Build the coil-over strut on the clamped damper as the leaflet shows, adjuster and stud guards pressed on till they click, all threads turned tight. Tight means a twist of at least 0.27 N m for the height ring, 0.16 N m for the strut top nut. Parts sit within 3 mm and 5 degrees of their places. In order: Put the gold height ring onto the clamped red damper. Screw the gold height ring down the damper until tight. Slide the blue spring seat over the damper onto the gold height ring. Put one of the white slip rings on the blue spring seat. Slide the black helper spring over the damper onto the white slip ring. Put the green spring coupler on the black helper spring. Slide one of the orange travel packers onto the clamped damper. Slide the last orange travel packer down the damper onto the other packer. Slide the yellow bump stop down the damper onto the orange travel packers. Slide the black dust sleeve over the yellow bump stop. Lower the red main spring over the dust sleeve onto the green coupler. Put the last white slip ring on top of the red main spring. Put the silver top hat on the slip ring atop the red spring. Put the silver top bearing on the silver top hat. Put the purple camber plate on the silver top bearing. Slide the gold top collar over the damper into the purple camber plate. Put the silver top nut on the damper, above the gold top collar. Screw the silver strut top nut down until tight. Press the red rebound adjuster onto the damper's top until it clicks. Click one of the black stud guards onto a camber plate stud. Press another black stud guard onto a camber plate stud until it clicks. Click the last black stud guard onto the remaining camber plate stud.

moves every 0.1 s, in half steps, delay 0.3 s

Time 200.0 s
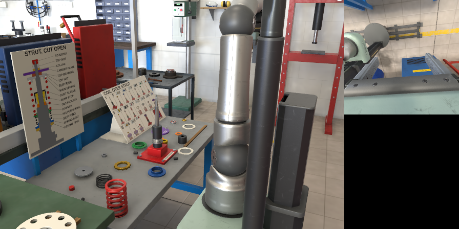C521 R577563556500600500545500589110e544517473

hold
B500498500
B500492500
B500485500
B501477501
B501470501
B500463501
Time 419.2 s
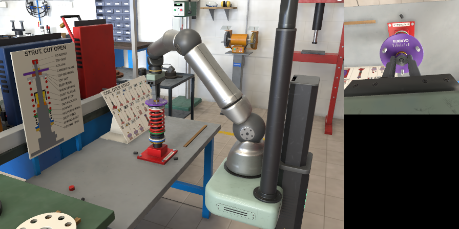C521 R478616618500600500460500408031e513538536

R500500500500496500500
R500500500500480500500
R500500500500460500500
R500500500500436500500
R500502500500416500500
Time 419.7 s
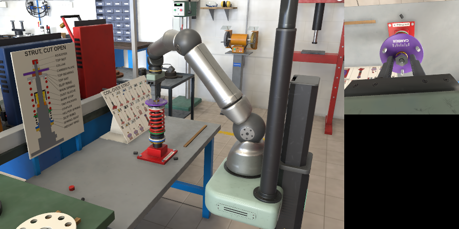C521 R478616618500600500463500407039e513538536

R500500500500402500500
R502498501500394500500
R502500501500392500500
R500500500500392500500
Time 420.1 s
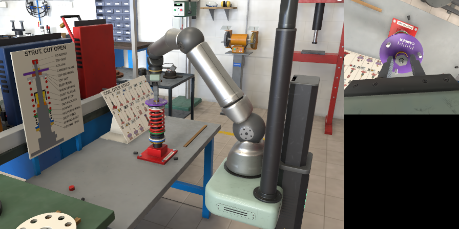C521 R478616618500600500507500400039e516536538

R498500499500390500500
R500500500500390500500
R500500500500392500500
R500500500500392500500
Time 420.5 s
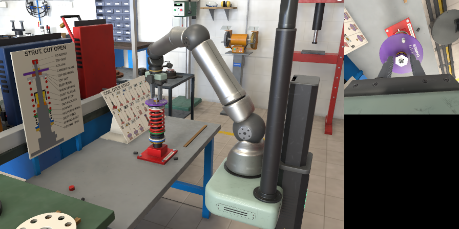C521 R478616618500600500585500447039e522534542

R500500500500392500500
R500500500500392500500
R500500500500390500500
R500500500500392500500
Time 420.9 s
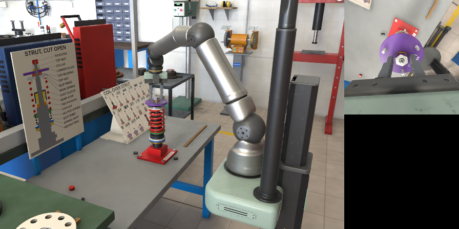C521 R478616618500600500598500518039e526533544

R500500500500392500500
R500500500500392500500
R500500500500390500500
R500500500500390500500
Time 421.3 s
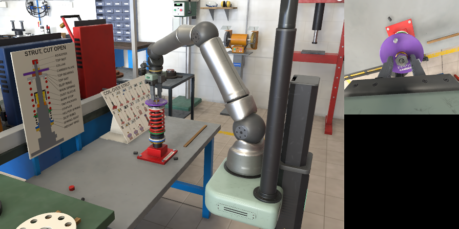C521 R478616618500600500552500585039e530532548

R500500500500392500500
R500500500500392500500
R500500500500392500500
R500500500500392500500
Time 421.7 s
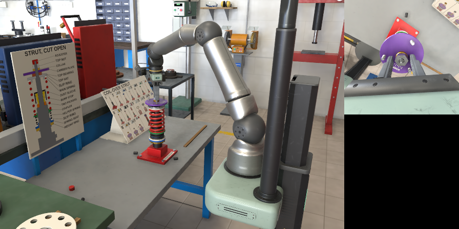C521 R478616618500600500461500592039e534532551

R500500500500400500500
R500500500500412500500e509500505
R500500500500434500500
R500500500500456500461
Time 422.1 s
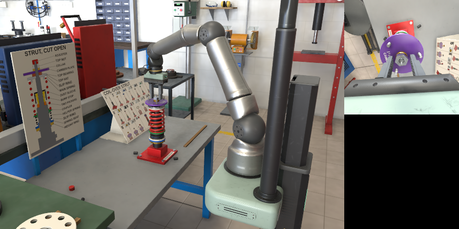C521 R478616618500600500409500542039e537533554

R502500501500478500500
R500500500
hold
hold
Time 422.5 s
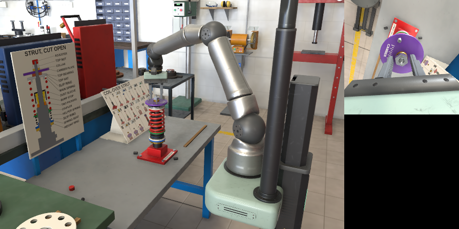C521 R478616618501600500401500489039e538533555

hold
hold
hold
R500500500500504500500
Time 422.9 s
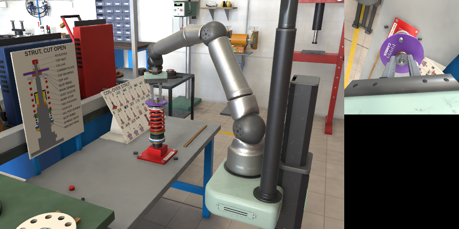C521 R478616618500600500401500489026e538533555

R500500500500520500500
R500500500500542500500
R500500500500568500500
R500500500500588500500
R500500500502600501500
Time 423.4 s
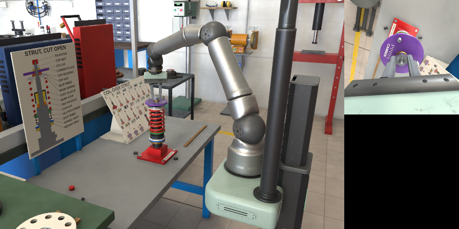C521 R478616618500600500400500500026e538533555

R500500500502606501500
R500500500500608500500
R500500500500610500500
R500500500500608500500
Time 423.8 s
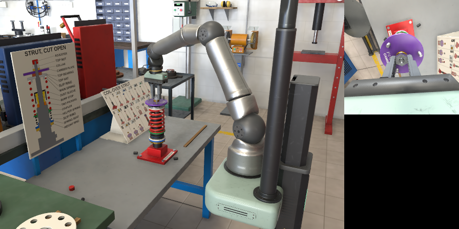C521 R478616618500600500423500564026e536532553

R500500500500608500500
R500500500500608500500
R500500500500608500500
R500500500501610498500
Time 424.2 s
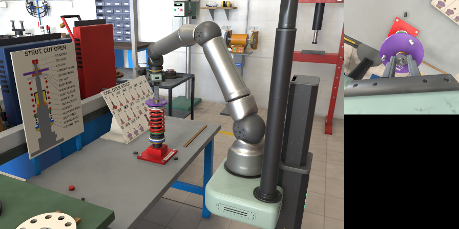C521 R478616618500600500507500600026e531532549

R500500500500608500500
R499500502500608500500
R499500502501608498500
R499502502500608500500
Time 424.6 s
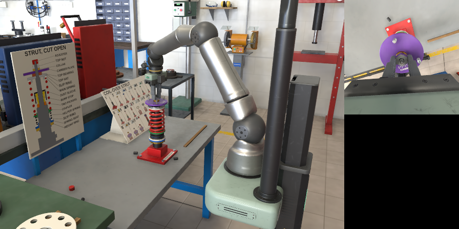C521 R478616618500600500572500569026e529533547

R499502502500608500500
R499502502500608500500
R500502500500610500500
R500502500500610500500e472510482
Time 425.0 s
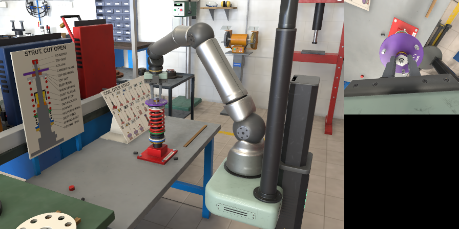C521 R478616618500600500599500483026e524534543

R500502500500608500500
R500502500500608500500
R500502500500606500500
R500502500500600500500
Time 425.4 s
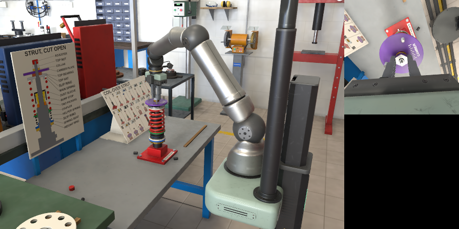C521 R478616618500600500553500415026e518535540

R500500500500592500500
R500500500500572500500
R500500500500548500500
R500500500500524500500
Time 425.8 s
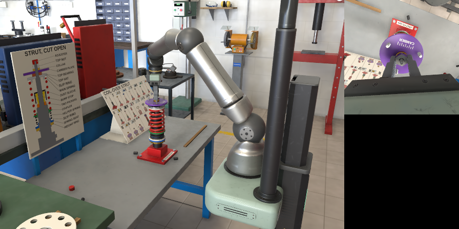C521 R478616618500600500478500402026e514538537

hold
hold
R500500500500500500513
hold
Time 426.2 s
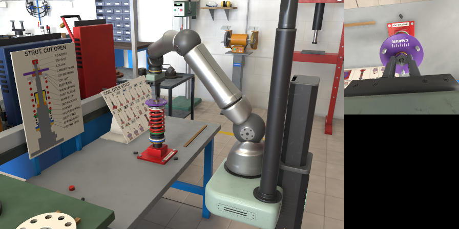C521 R478616618500600500457500410026e512538536

hold
hold
R500500500500496500500
R500500500500480500500
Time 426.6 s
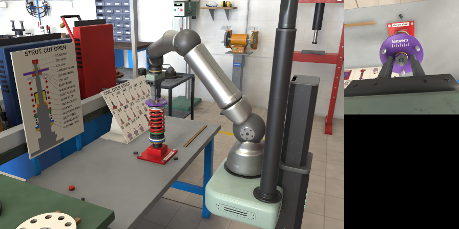C521 R478616618500600500457500410039e512538536

R500500500500460500500
R500500500498436499500
R502500501498414499500
R502500501500402500500
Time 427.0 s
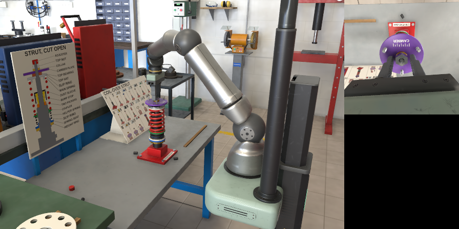C521 R478616618500600500472500404039e513538537

R500500500500394500500
R498500499500392500500
R500500500500392500500
R501500498500390500500
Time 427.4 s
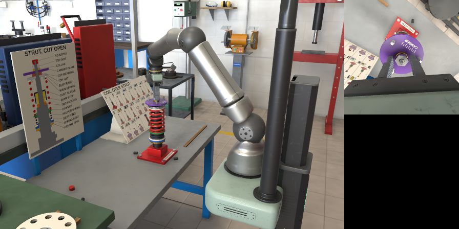C521 R478616618500600500543500410039e518536540

R500500500500390500500
R499500502500392500500
R500500500500392500500
R500500500498392499500
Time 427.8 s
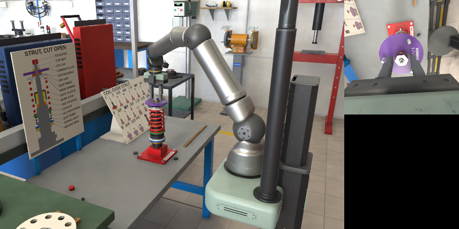C521 R478616618500600500596500472039e523534543

R500500500498390499500
R500500500500390500500
R500500500500392500500
R500500500500392500500
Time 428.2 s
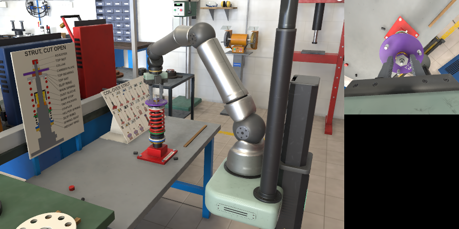C521 R478616618500600500584500554039e527533546

R500500500500392500500
R502500501500392500500
R500500500500392500500
R500500500500392500500
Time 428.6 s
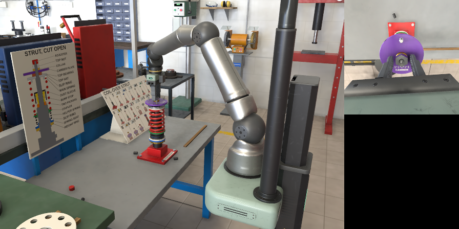C521 R478616618500600500527500596039e530533548

R500500500500390500500
R500500500500390500500
R500500500500394500500
R500500500500400500500
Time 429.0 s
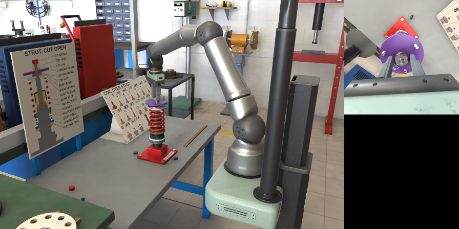C521 R478616618500600500446500584039e534532551

R500500500500412500500
R500500500500434500500
R500500500500456500461
R500500500500478500500
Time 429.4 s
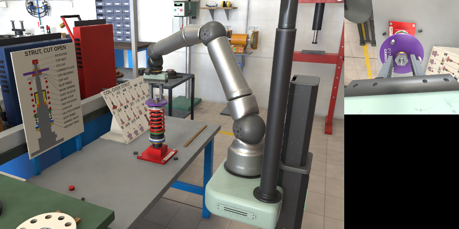C521 R478616618500600500402500520039e538533554

hold
hold
R500500500500504500500
R500500500500520500500
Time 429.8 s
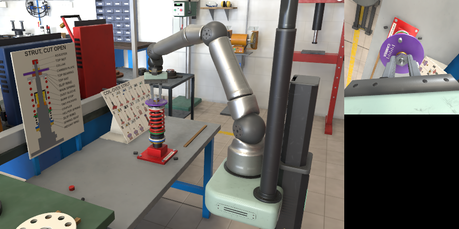C521 R478616618500600500400500492026e539533556

R500500500500540500500
R500500500500564500500
R500500500500584500500
R500500500500596500500e480498483
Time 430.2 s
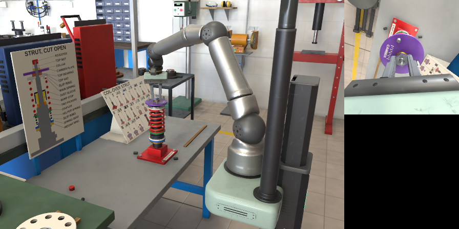C521 R478616618500600500400500508026e538533555

R500500500500602500500
R500500500500604500500
R500500500500604500500
R500500500500604500500
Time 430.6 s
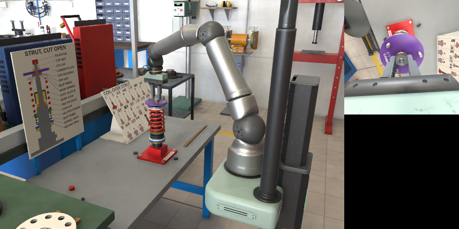C521 R478616618500600500430500571026e535532552

R500500500500604500500
R500500500500604500500
R500500500500604500500
R500500500500604500500
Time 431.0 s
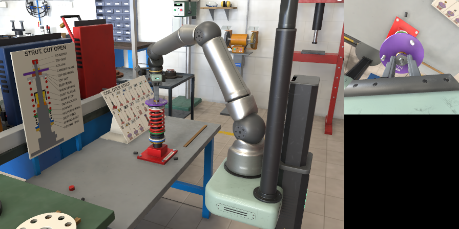C521 R478616618500600500503500600026e531532549

R500500500500606500500
R500500500500604500500
R500500500500604500500
R500500500500606500500
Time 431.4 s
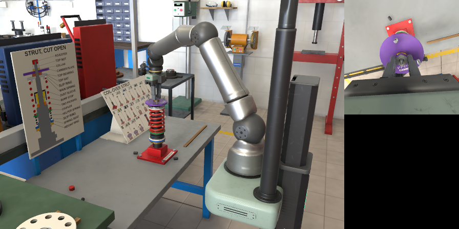C521 R478616618500600500574500567026e528533546

R500500500500604500500
R500500500500604500500
R500500500500604500500
R500500500500598500500
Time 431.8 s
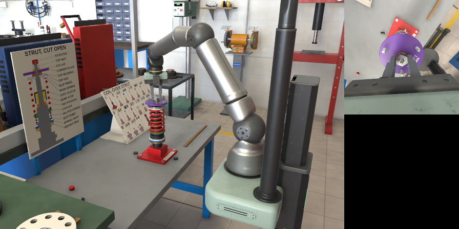C521 R478616618500600500600500492026e524534544

R500500500500590500500
R500500500500572500500
R500500500500554500500
R500500500500544500500
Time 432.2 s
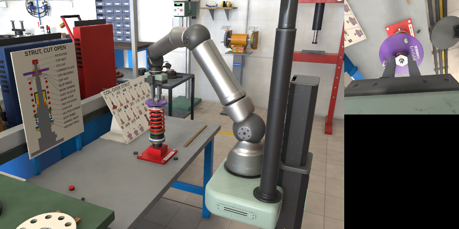C521 R478617618500600500573500432026e521534542

R500500500500540500500
R500500500500538500500
R500500500500536500500
R500500500500536500500e484506492
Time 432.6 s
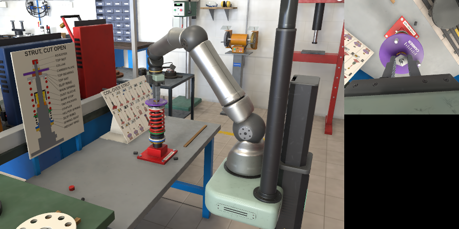C521 R478617618500600500536500407026e518536540

R500500500500538500500
R500500500500536500500
R500500500500530500500
R500500500500518500500
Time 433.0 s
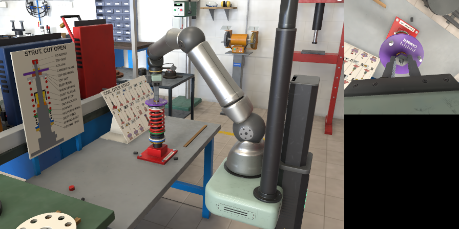C521 R478617618500600500512500401026e516536538

hold
hold
R500500500500506500513
hold
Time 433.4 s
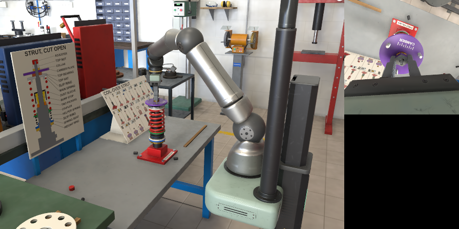C521 R478617618500600500496500400026e515537538

hold
hold
R500496500
R500470500
R497446497500496500500
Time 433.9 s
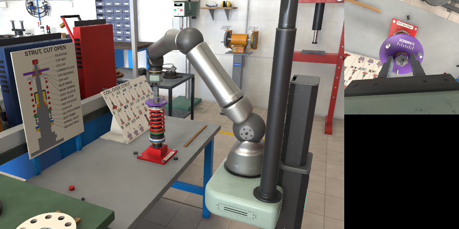C521 R478617618500600500494500400039e514537537

R479450480499482497500
R459470465499468497500
R449504456501460498500
R450530454501454498500
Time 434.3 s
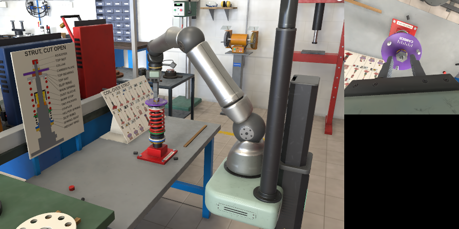C521 R478609617500600500497500400039e516535536

R446544453501452498500
R446548453501452498500
R449550452501452498500
R448550453501452498500
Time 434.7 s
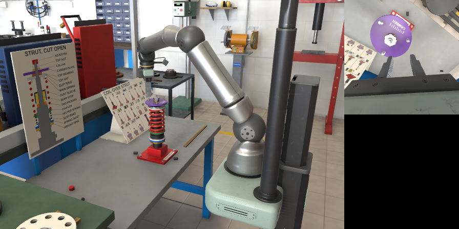C521 R466611607502600501529500404039e514536532

R445548455501452498500
R445548455503452499500
R446548453503452499500
R446548453501452498500
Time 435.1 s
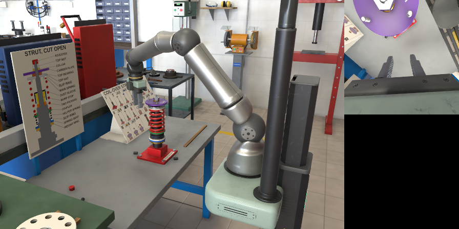C521 R456621598503600502559500419039e511538530

R445550455503454499500
R446550453502454501500
R445548450502452501500
R443548454502452501500
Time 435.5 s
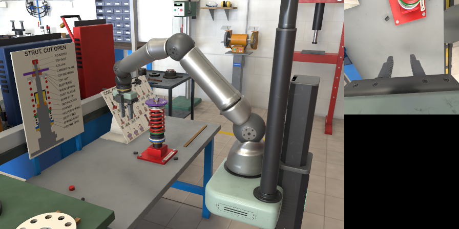C521 R444632587503600504584500446039e505542528

R444550452503452499500
R444550452502452501500
R442550452502452501500
R442550452504452501500
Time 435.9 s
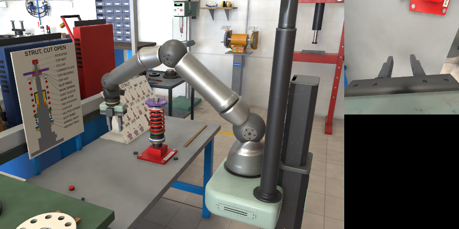C521 R431643577501600507598500481039e499547526

R443552450504454501500
R443552450502454501500
R441552449501452503500
R441552449501452503500
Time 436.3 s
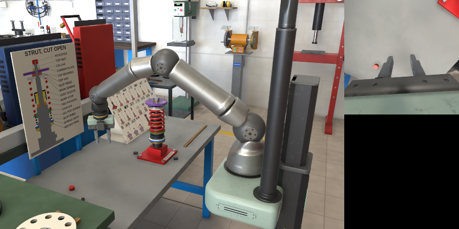C521 R419654566499600509598500518039e492555524

R439552448501452503500
R439554448501452503500
R441554449503452503500
R442552452503454503500
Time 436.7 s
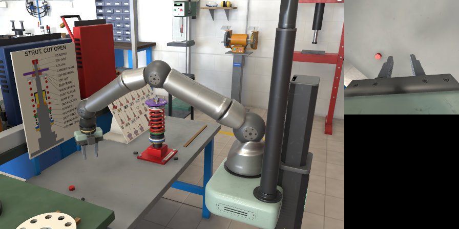C521 R406666554494599509585500552039e485566523

R449544456501462503500
R461534466499470502500
R479518480499482502500
R493506496
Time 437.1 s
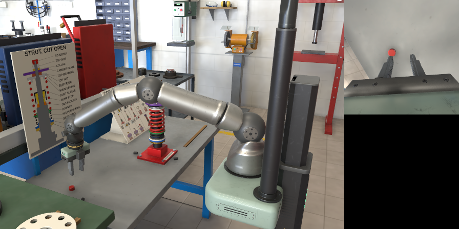C521 R391679542490599508557500582039e477584521

hold
hold
R504526501
R508548502
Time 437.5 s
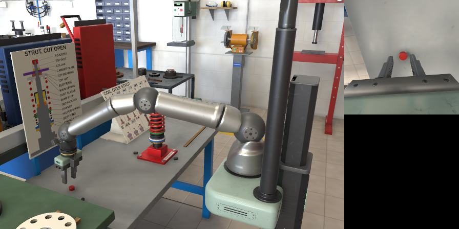C521 R387682538488599506548500588039e476588521

R506550502
R502536501
R500522500
R499510502
